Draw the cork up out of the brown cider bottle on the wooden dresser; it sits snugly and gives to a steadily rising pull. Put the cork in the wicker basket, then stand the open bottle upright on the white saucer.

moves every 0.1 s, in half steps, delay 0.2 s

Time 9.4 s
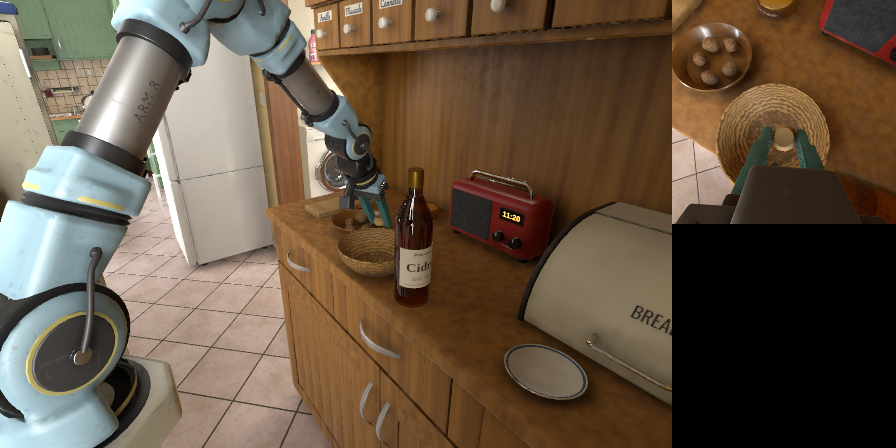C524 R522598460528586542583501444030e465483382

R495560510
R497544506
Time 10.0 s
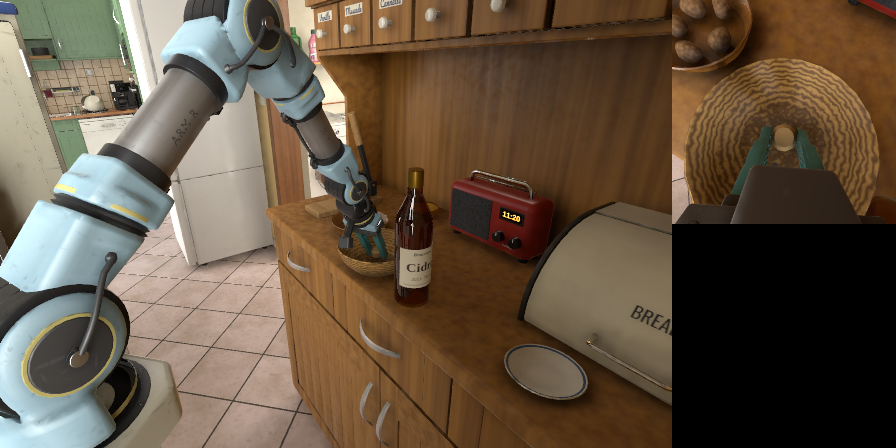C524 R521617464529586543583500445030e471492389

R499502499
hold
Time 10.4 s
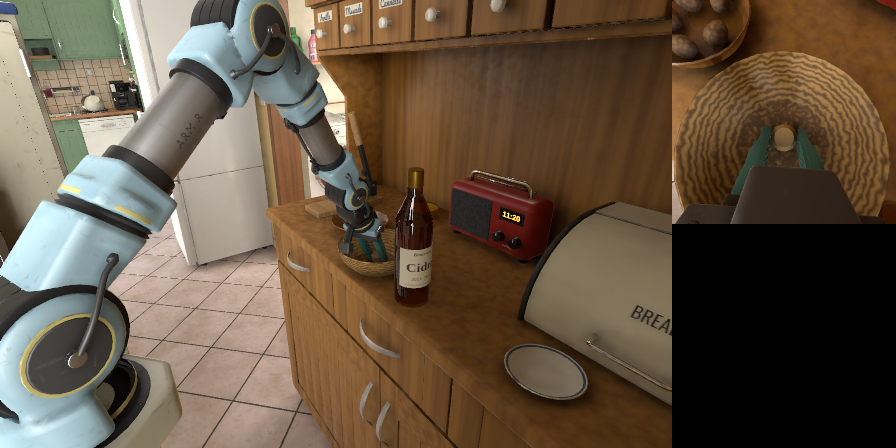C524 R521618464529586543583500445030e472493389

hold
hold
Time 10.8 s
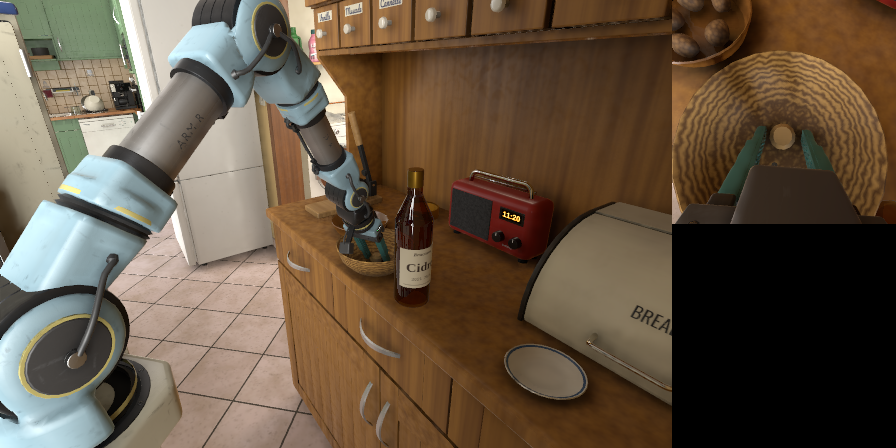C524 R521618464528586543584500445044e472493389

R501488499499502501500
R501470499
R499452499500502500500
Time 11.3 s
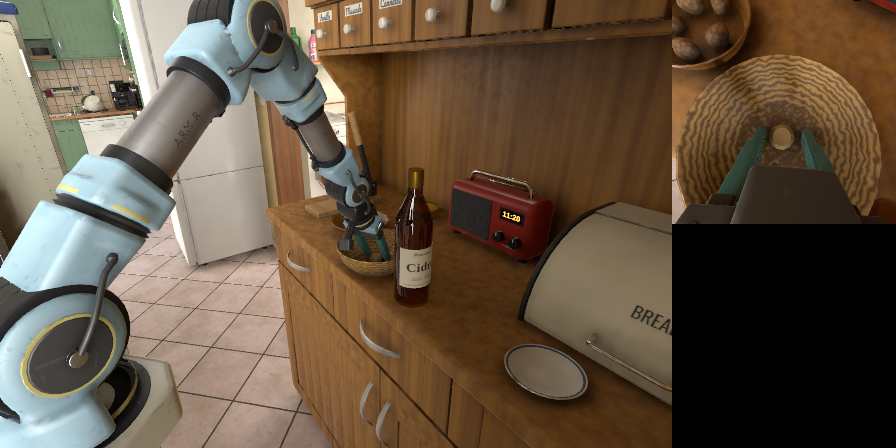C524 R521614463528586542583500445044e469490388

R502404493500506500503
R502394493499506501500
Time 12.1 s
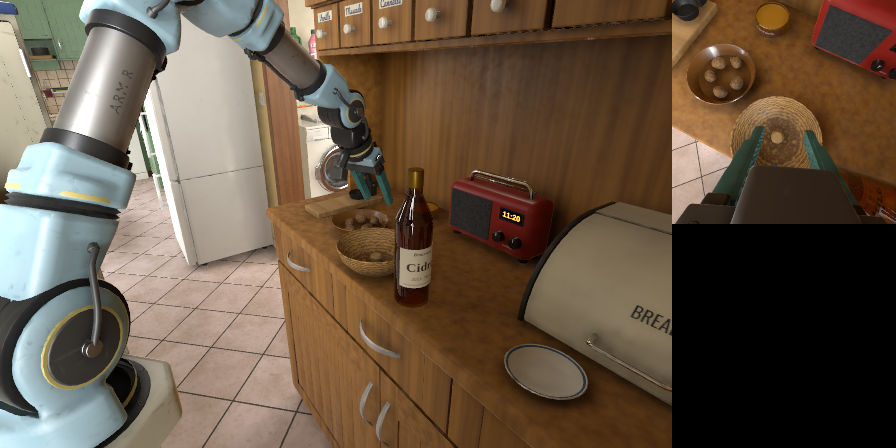C524 R522573461531586540579501438049e449473375

R509402459499508501504
R513412443500508500500
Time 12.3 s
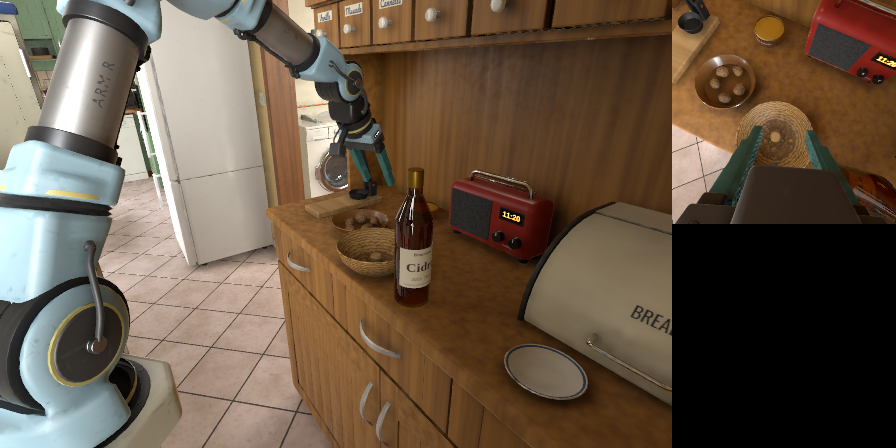C524 R522561459532587538577500436053e446470371

R516430426500508500507
R517450412499508501500
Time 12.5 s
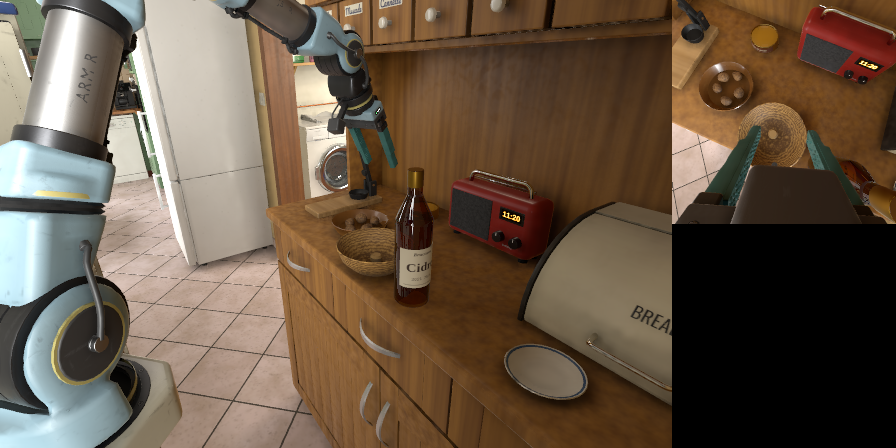C524 R523551454533587537575500434057e445467365

R519468402499508501504
R519484402499506501500
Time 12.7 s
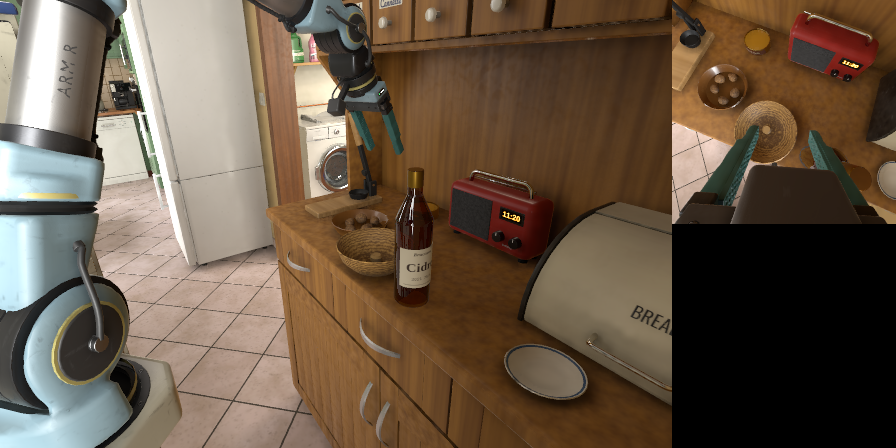C524 R525544446534587536573500432064e444464358

R519496410500506500503
R515502430
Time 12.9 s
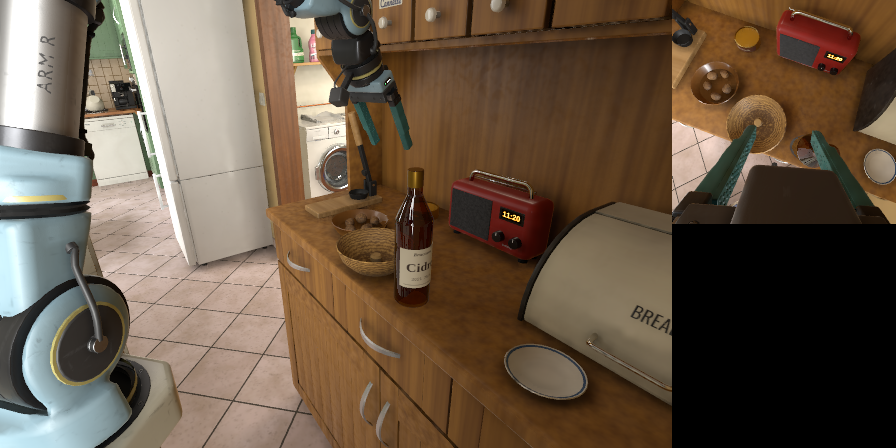C524 R527541435534587535571501430068e443461351

R510504448497504500500
R506504468
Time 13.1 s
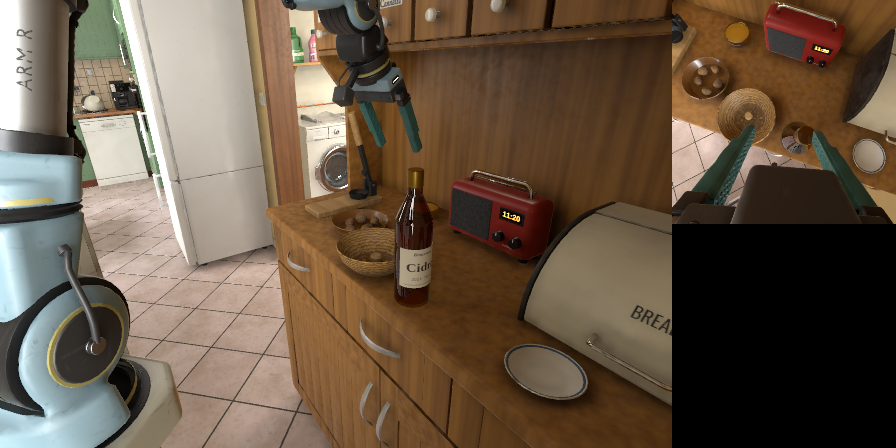C524 R530541424535587535570501428071e442460346

R502500482
R502500493500500500500
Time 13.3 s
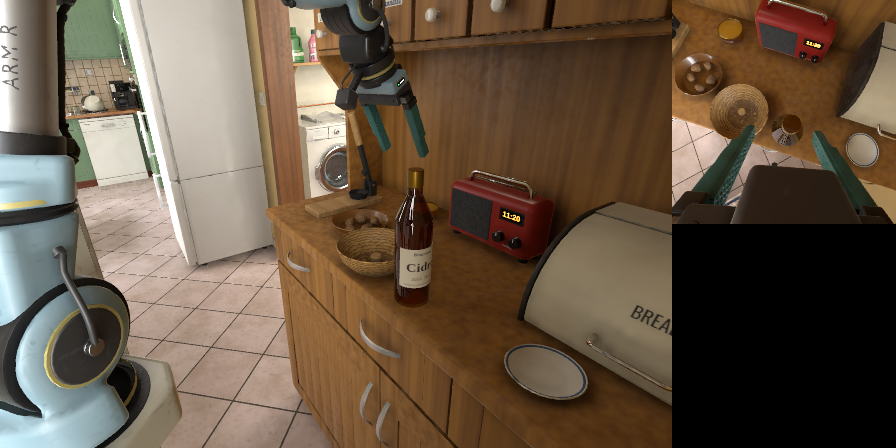C524 R530542421535587533569500427071e442460344

R500500497
hold
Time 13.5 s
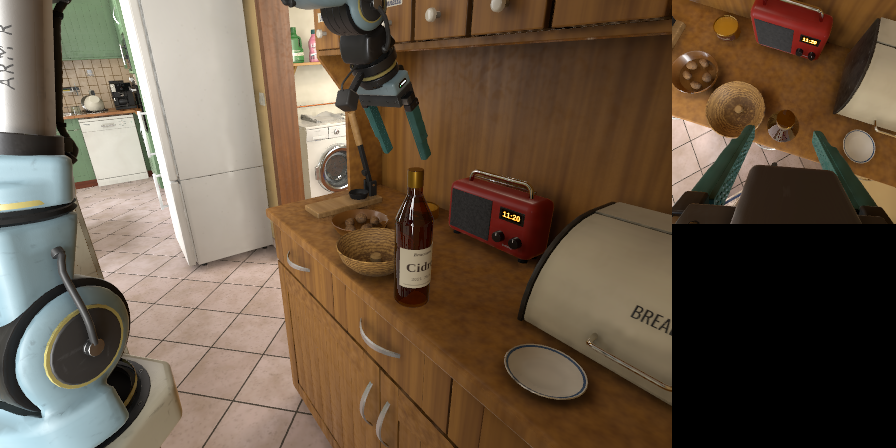C524 R530542420535587533569500427071e442459344

hold
hold
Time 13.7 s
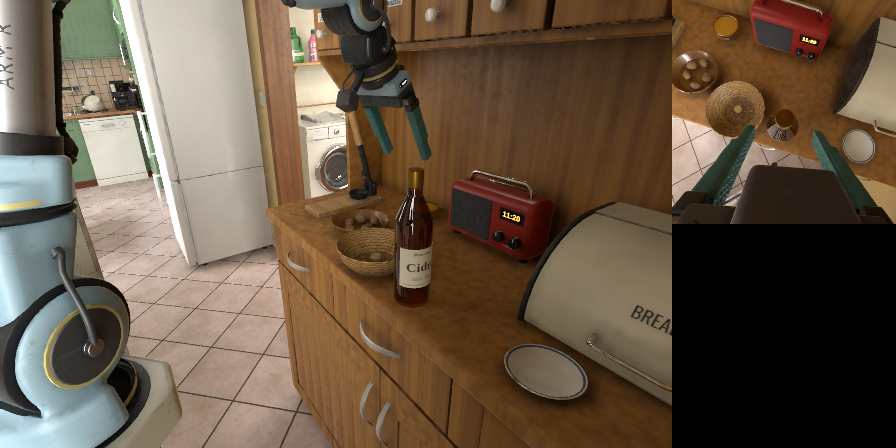C524 R530542420535587533569500427071e442459343

R503504503
R506510503500500500496
R510522508
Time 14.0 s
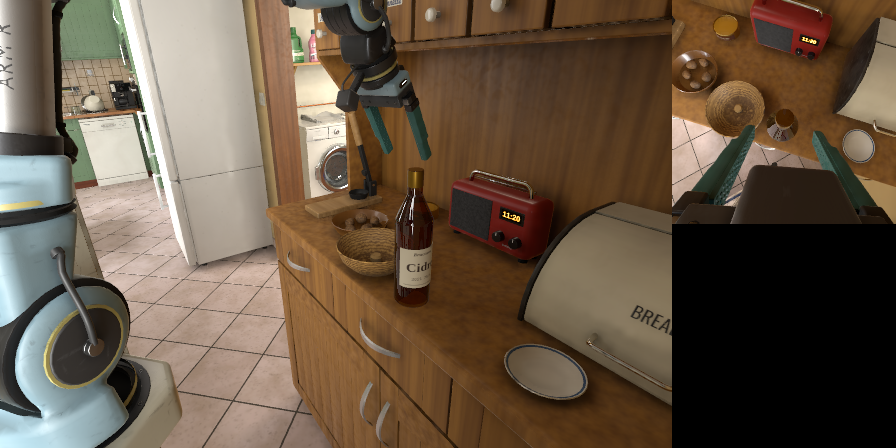C524 R531543420535587533569500427071e442459344

R514532512500500500495
R516544518
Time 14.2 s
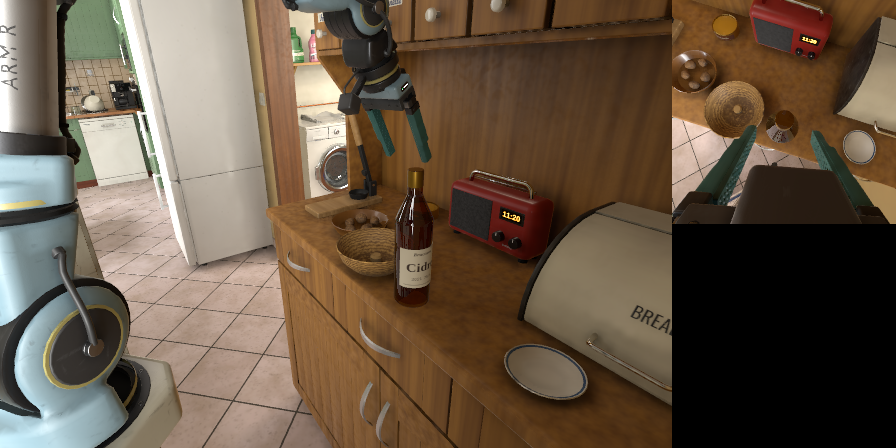C524 R532545421535587533569500427067e443460346

R520548519500500500496
R519546518
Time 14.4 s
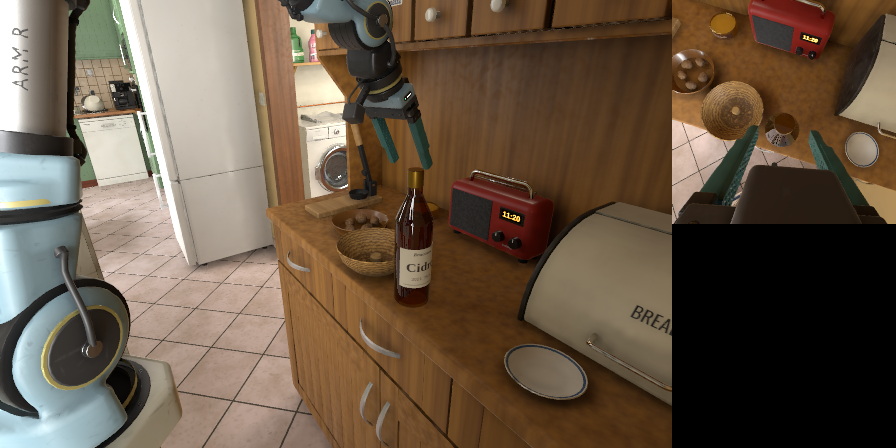C524 R533549423535588533569500427062e445461350

R515538513503500500460
R511526509503500500460
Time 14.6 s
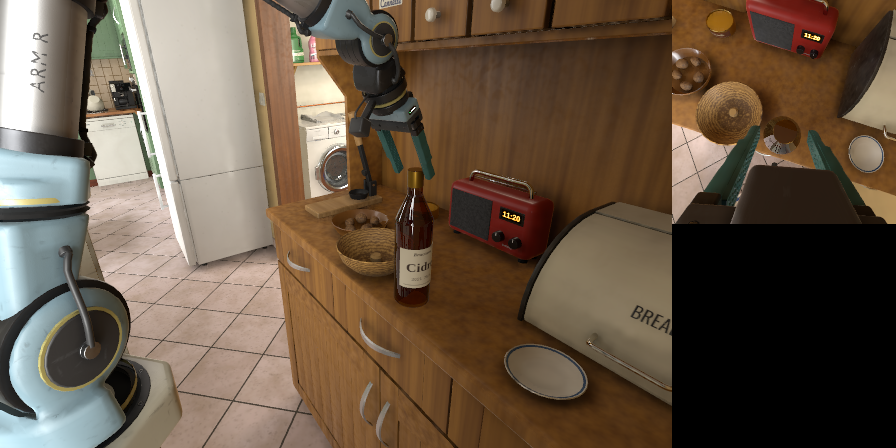C524 R536555425535588533569500427059e447463354

R507516505500500500460
R503504503500500500460
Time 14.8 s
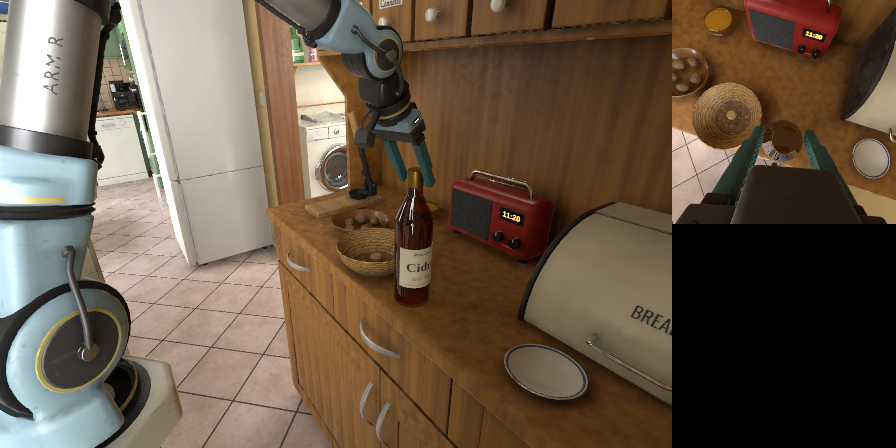C524 R537558426535587534569501427041e449464356

hold
hold
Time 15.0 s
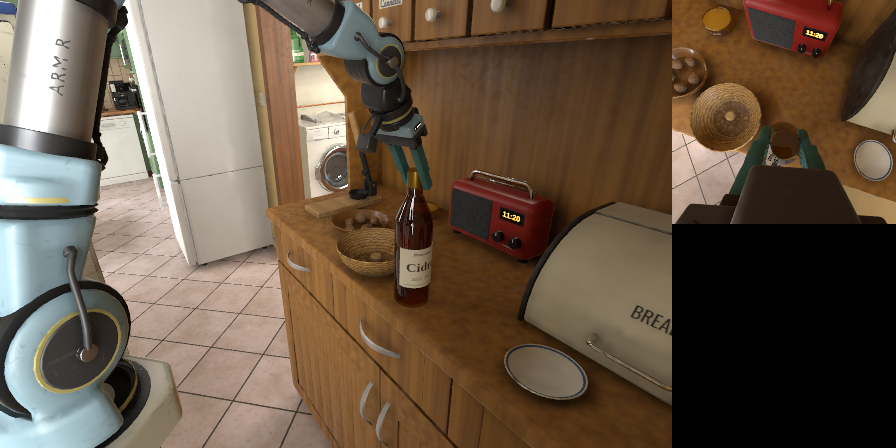C524 R538559426535587533569500427029e449464356

R499494499
R499486499500502500500
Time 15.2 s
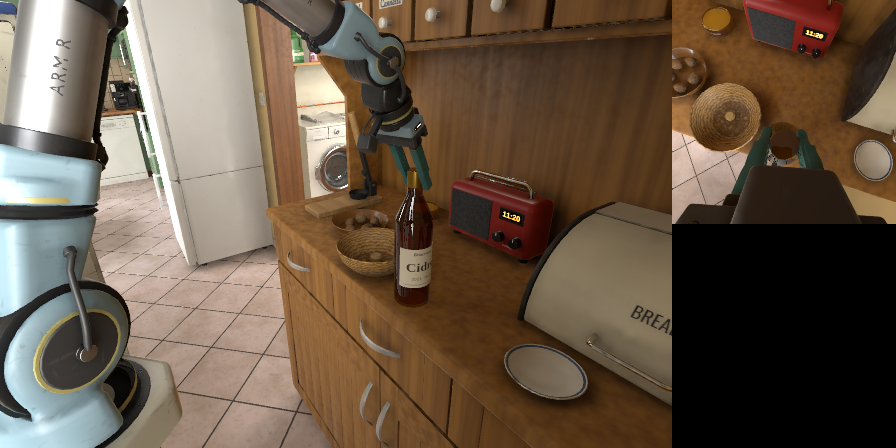C524 R537559426535587533569500427029e449464356

R500470497500504500500
R505454493501506499500
R512446484501510499500
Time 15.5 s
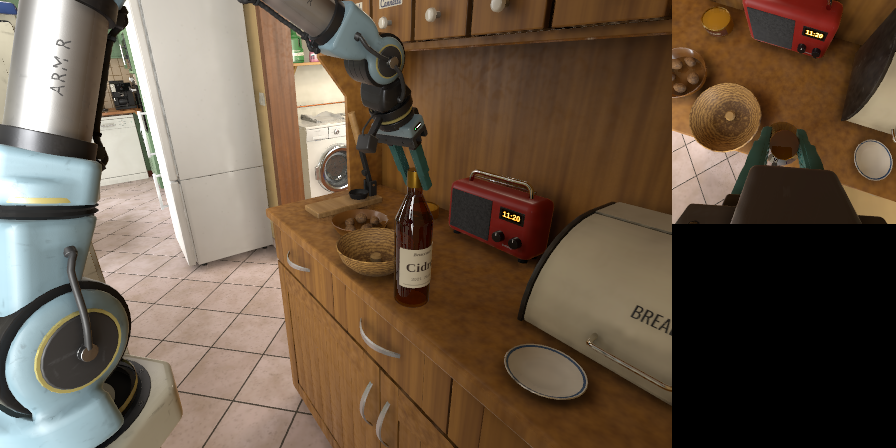C524 R537558426535588532568500427029e449464356

R517442471501512499500
R526454457501514499500e492494488
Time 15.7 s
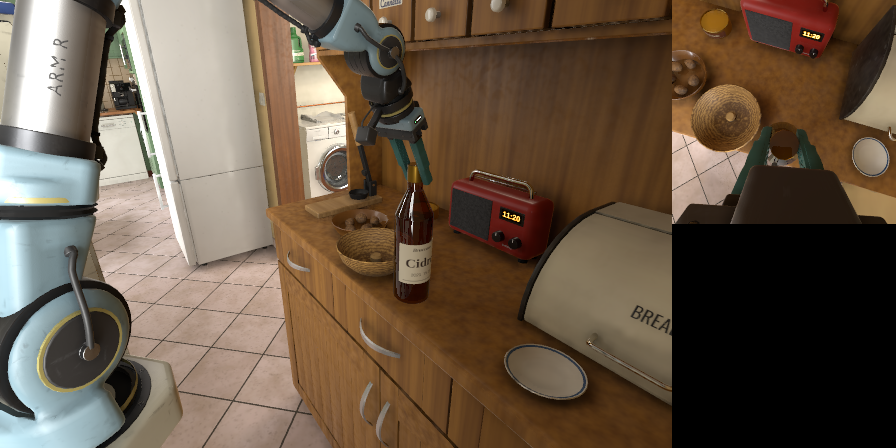C524 R538554425536588532566500425029e448463355

R537470445501514499500
R546486437500514497500
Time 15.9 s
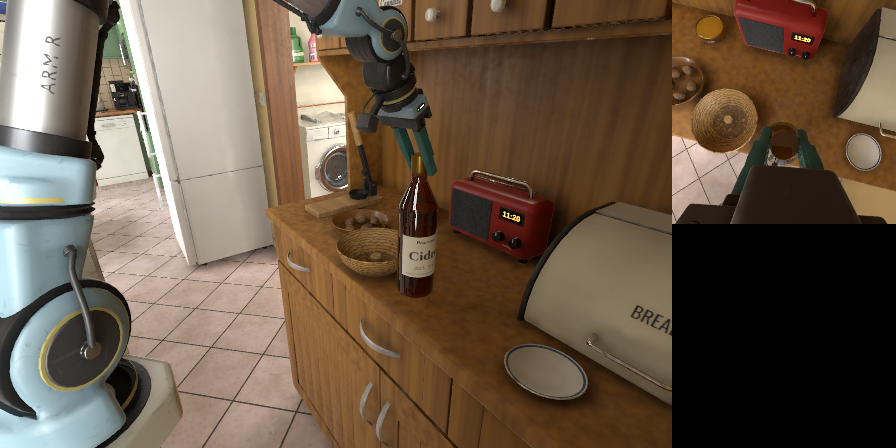C524 R540549422537588530562500422029e447463353

R553490425500514497500
R552492423500514500500
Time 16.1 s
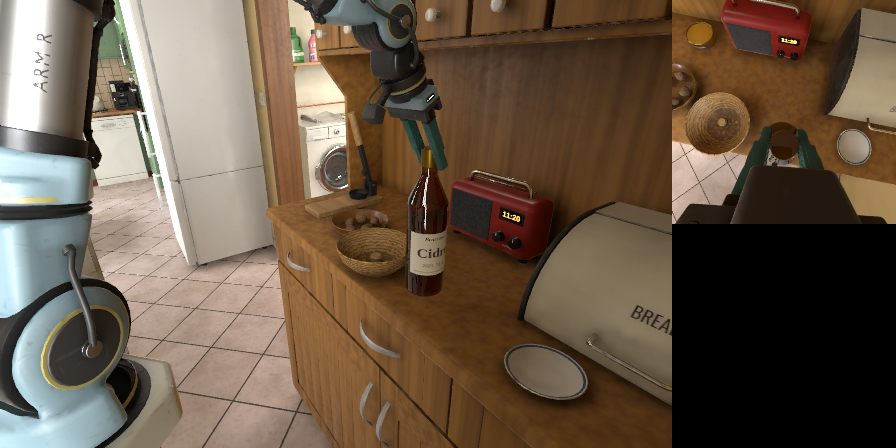C524 R545547416539588528558501419029e448462353

R552492423500516500500
R553492425500516500500
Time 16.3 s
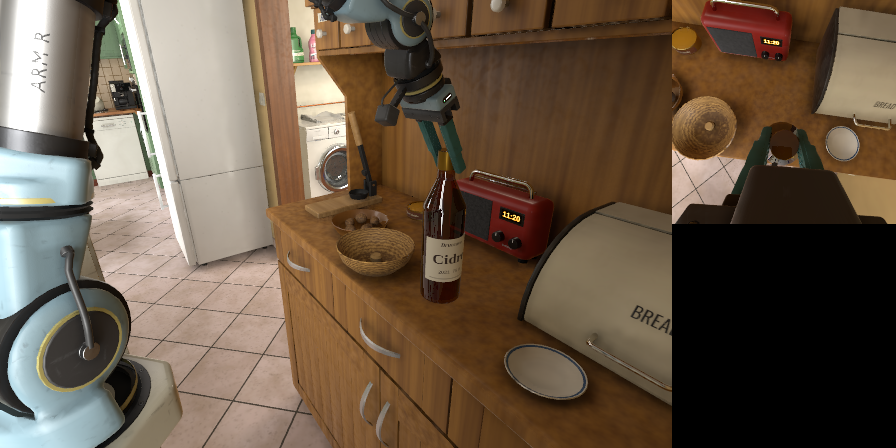C524 R551547408541587526554500416029e450463352

R555492421500516500500
R555490421500516500500
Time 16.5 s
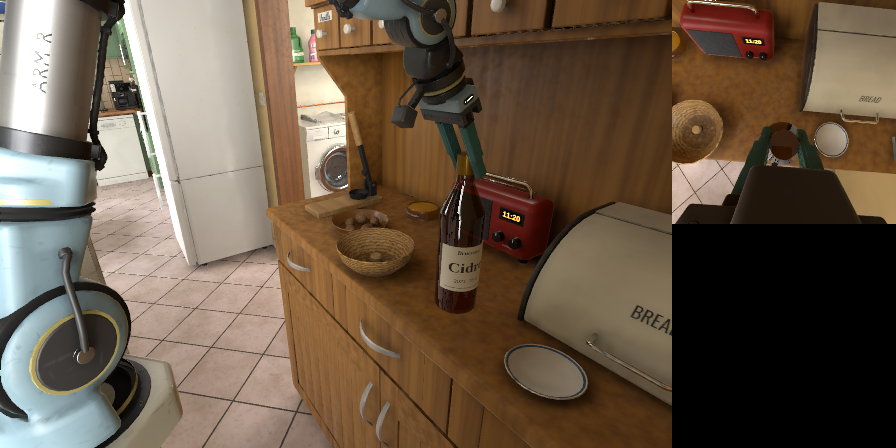C524 R557547400543587524548500412029e452463351

R553490422500516497500
R549492429500514497500
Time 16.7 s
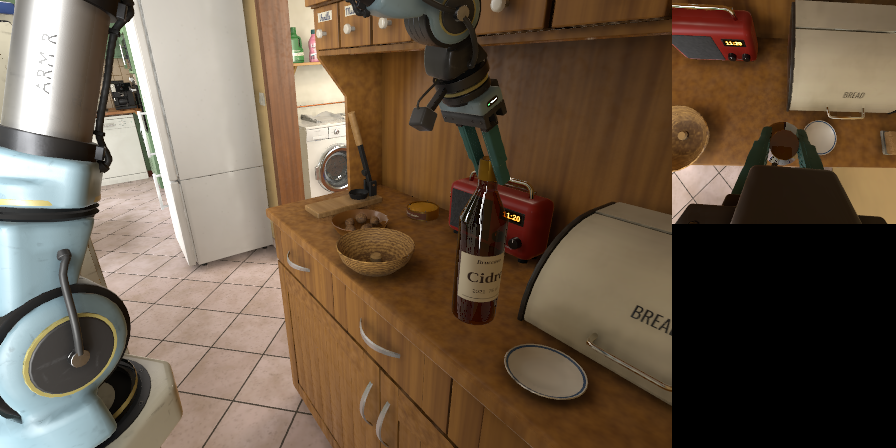C524 R563547391543588521543501410029e455464351

R544492433500512500500
R538492441500512500500
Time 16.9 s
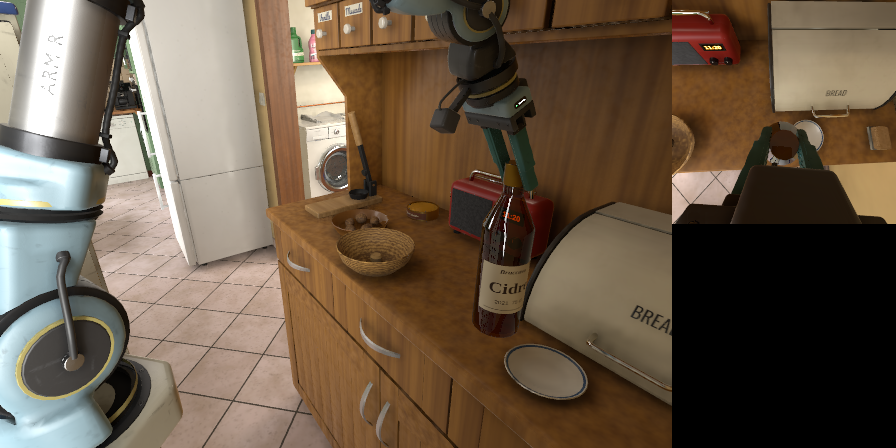C524 R570547383545587519538500407029e458464351

R532496452499510499500
R520506468499506499500
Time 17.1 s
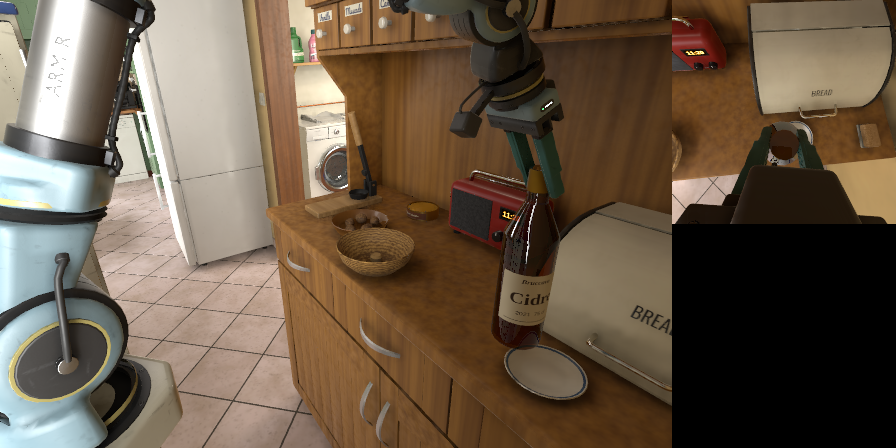C524 R575547376545588517534500406029e461466351

R511514479500504500500
R502512490
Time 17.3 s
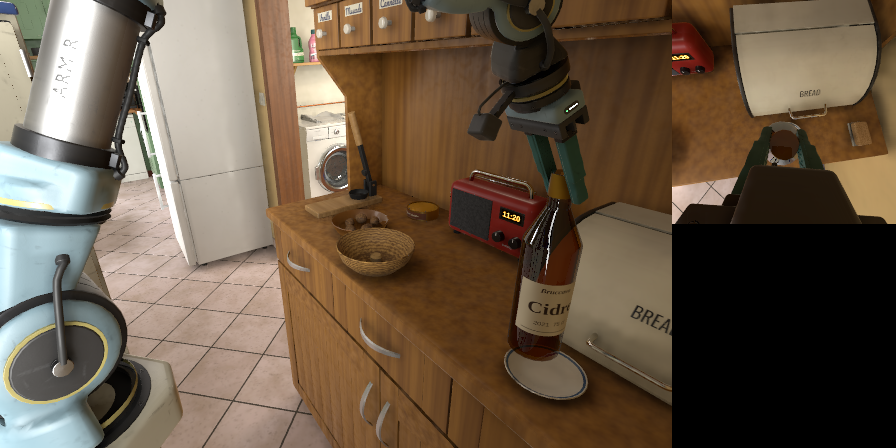C524 R579549371547587514530499405029e463466351

R499506496
R497498497
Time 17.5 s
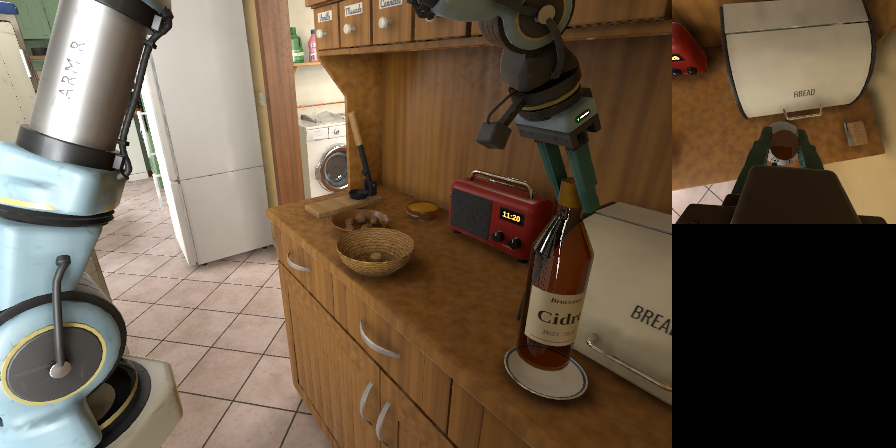C524 R579551370547587514529500404029e465467351

hold
hold
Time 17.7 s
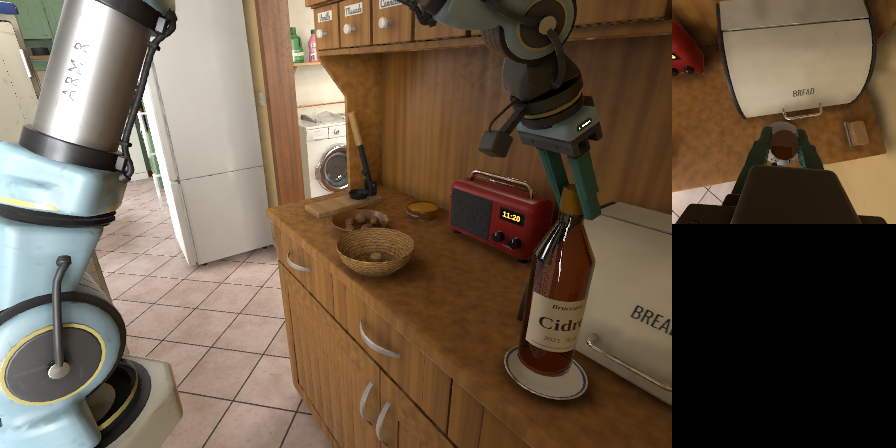C524 R580552370547587514529500404029e465467351

R497492500
hold
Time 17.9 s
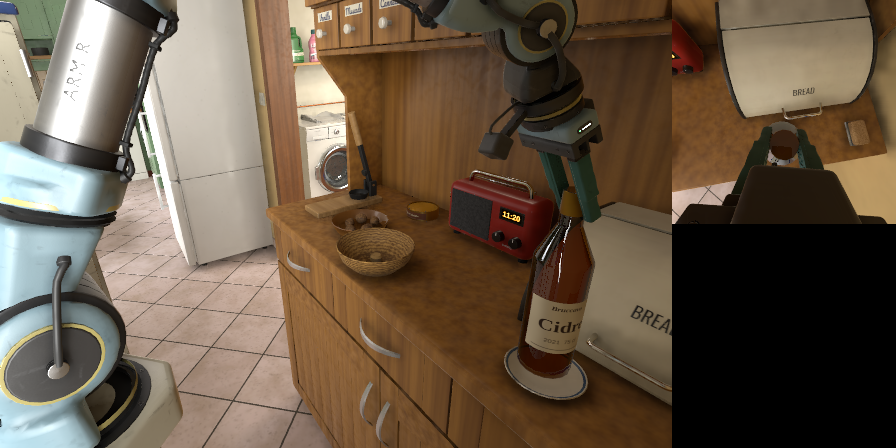C524 R580552370547587514529500404029e465467351

hold
R496490498
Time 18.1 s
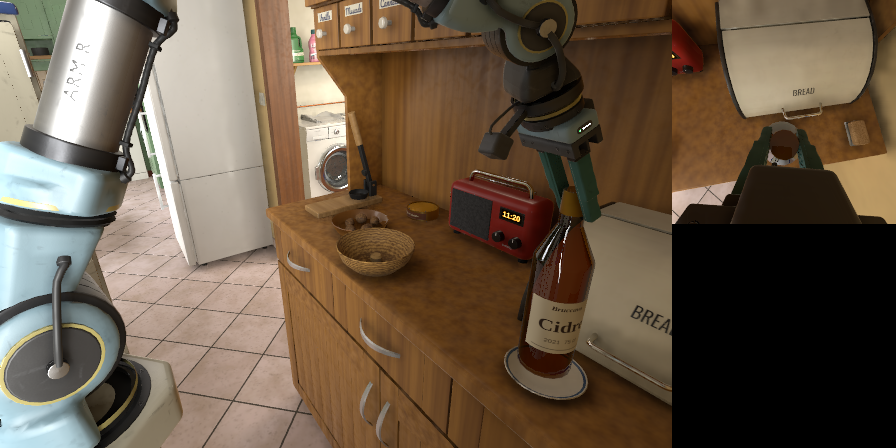C524 R580552370547587514529500404029e465467351

R496488498
hold
hold
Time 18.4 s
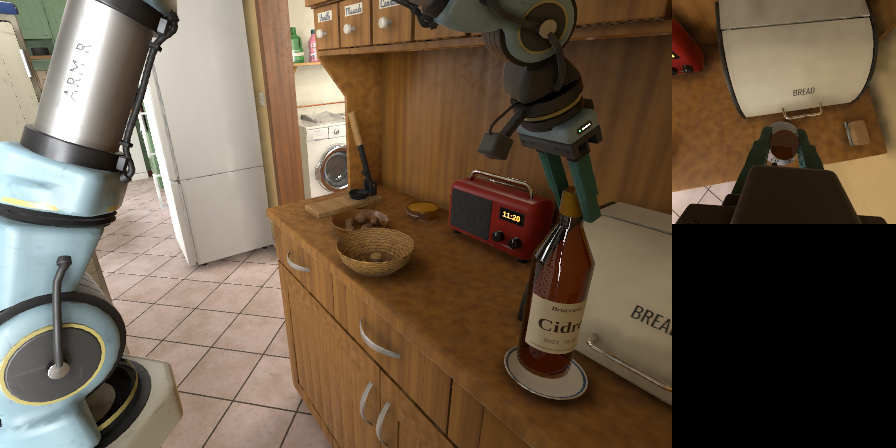C524 R579552370547587514529500404029e465467351

hold
R497496497
R500500494
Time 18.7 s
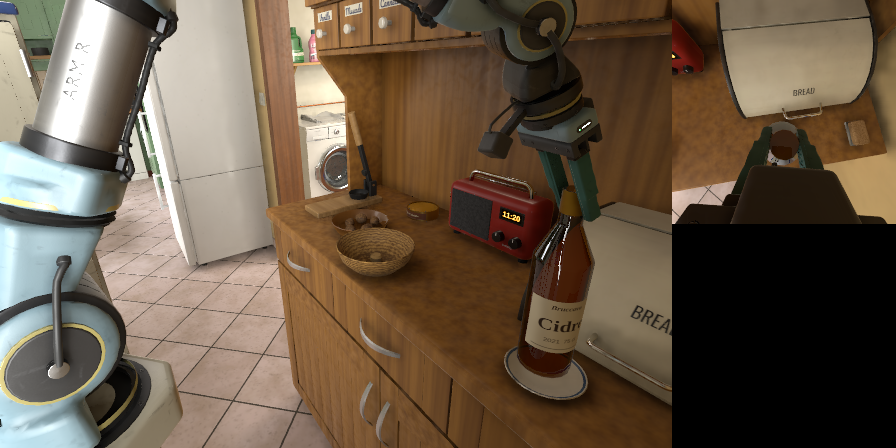C524 R579552370547587514529500404029e465467351

R503506494
R503510494500500500500
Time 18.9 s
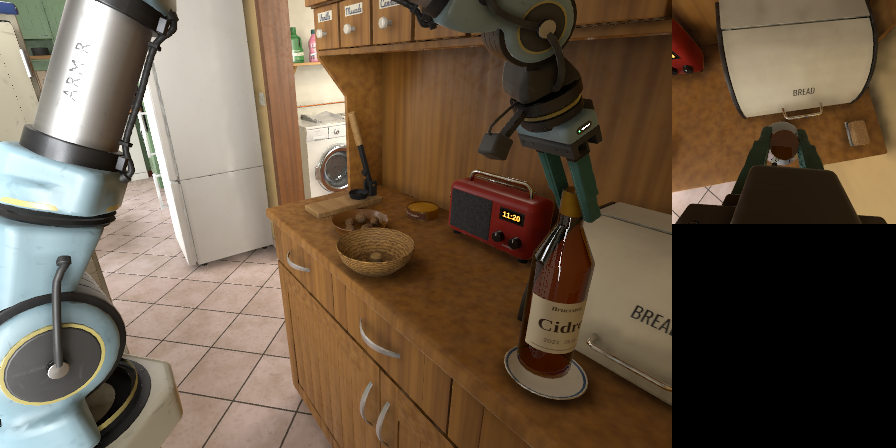C524 R580553370547587514529500404029e465467351

R500512497
R497508497
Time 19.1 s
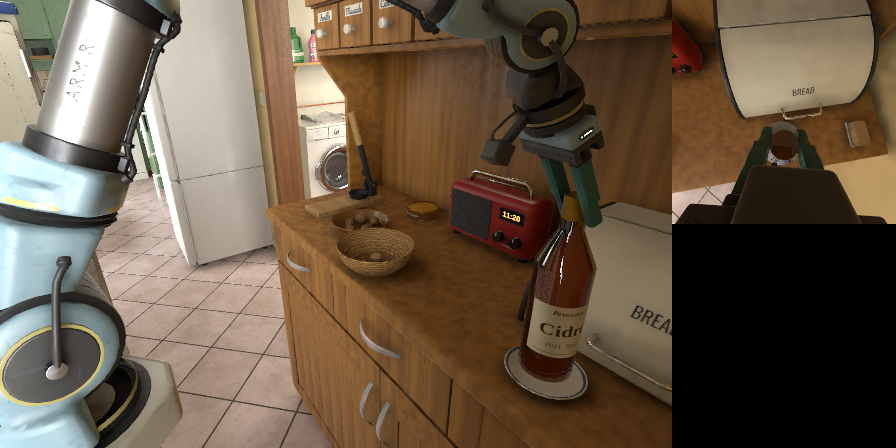C524 R580555369547587514529500404029e466468351

R497504500
R497502500
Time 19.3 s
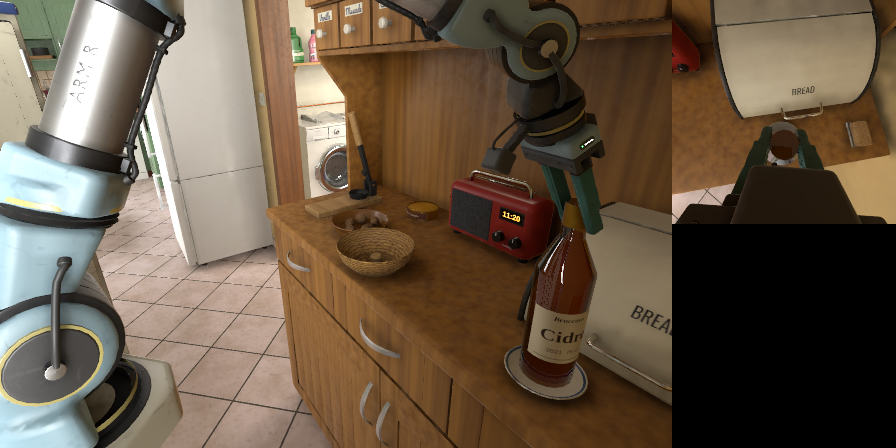C524 R581557369547587514529500404029e467468352

hold
hold
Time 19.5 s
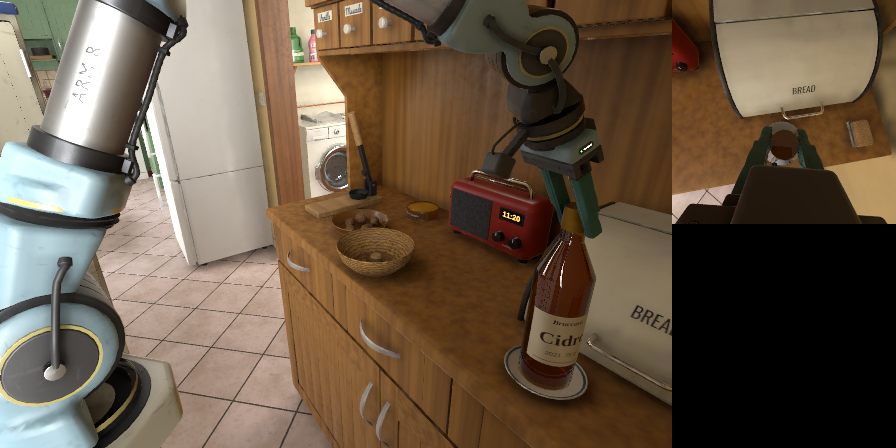C524 R581558369547587514529500404029e468468352

R497504500501500501520
hold
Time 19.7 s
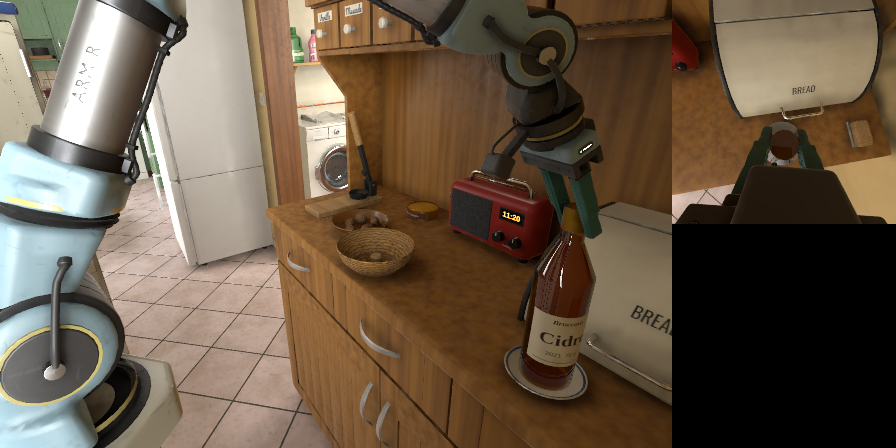C524 R581558369547587514529499404029e467468352

hold
hold
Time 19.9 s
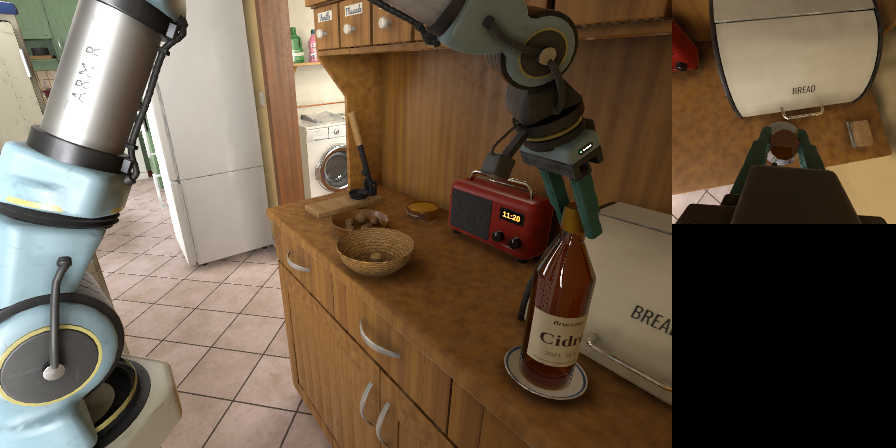C524 R580558369546587514529500404040e468468352

hold
hold
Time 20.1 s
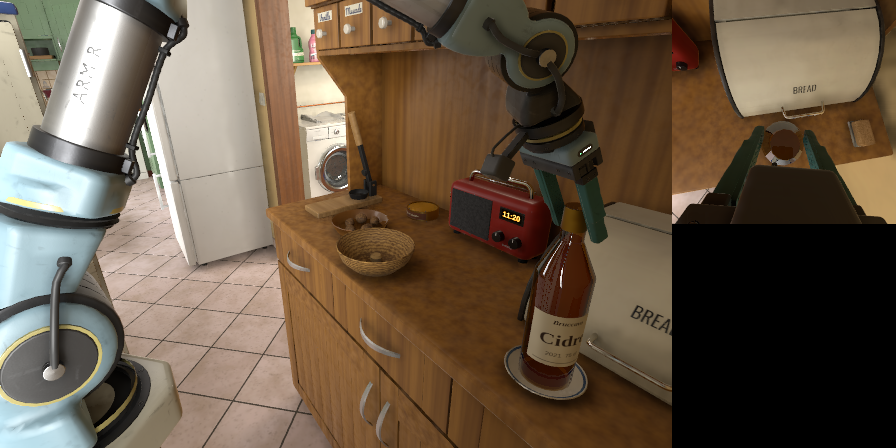C524 R580558369546587514529500404049e468468352

R497494497500500500504
R494488497
R487476495500500500512
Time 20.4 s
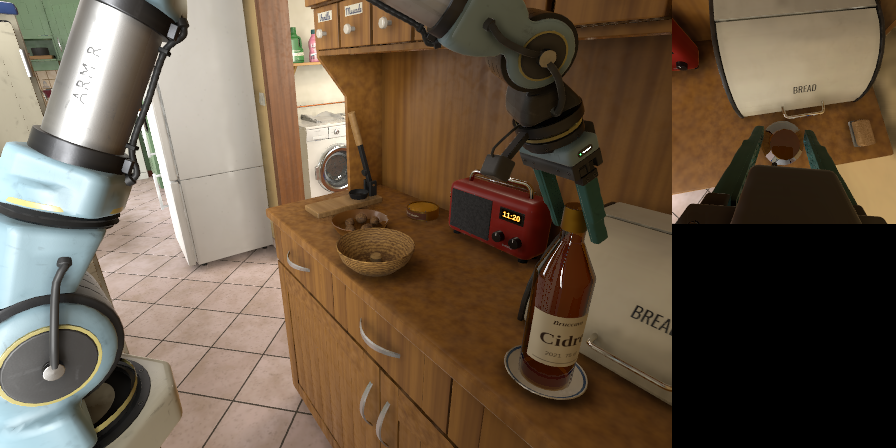C524 R580558369546587514529500404053e468468352

R478462493
R471448491500500500517
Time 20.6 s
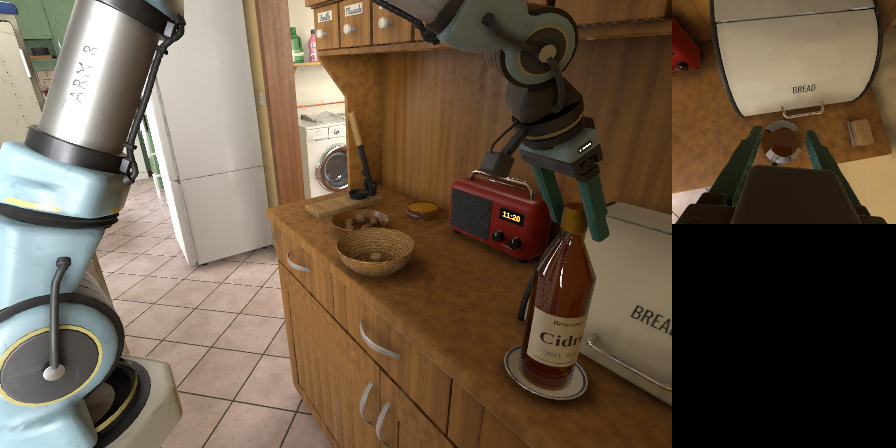C524 R579556369546587514529500404062e466467351

R468436488
R468426488500500500507
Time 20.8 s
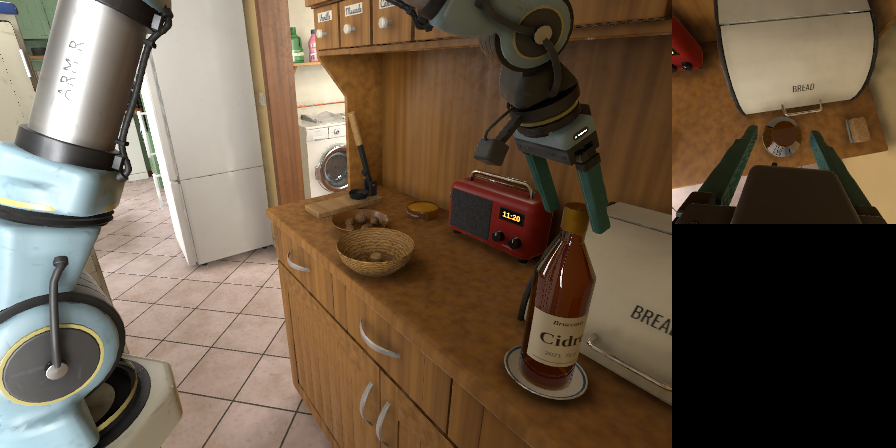C524 R575549368546587514529500404078e462465349

R469420490
R474424492
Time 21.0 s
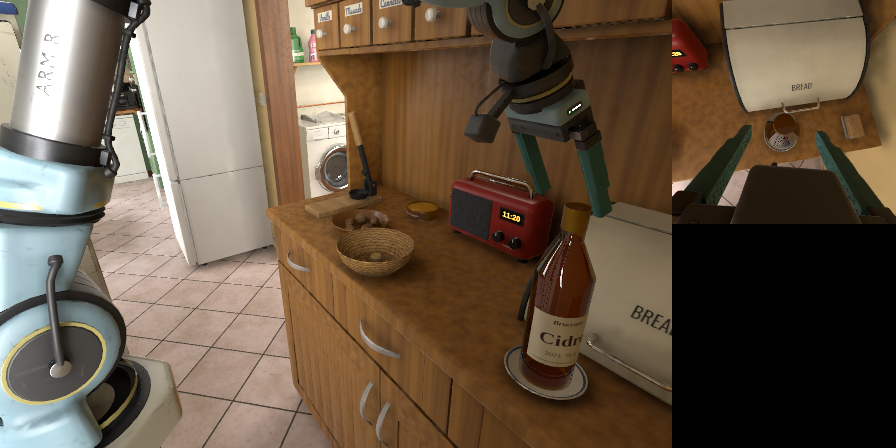C524 R573543367547587515529500404080e457463345

R481436493
R486452494
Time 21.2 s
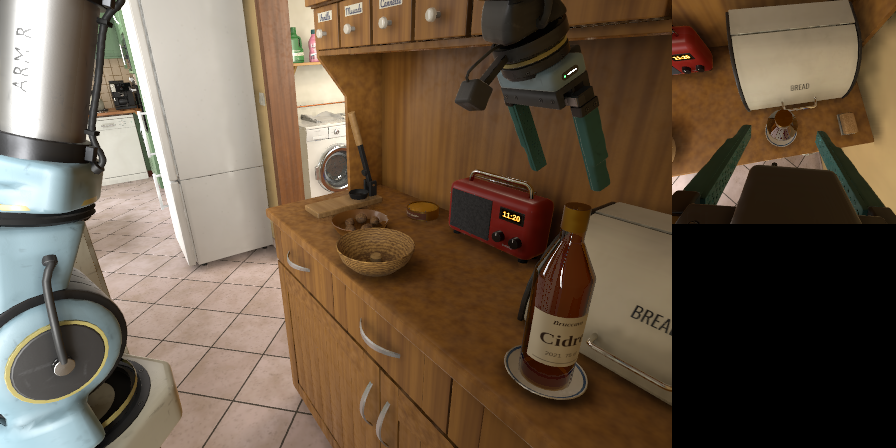C524 R570535366547587515530500404080e453461342

R490468495
R496480498
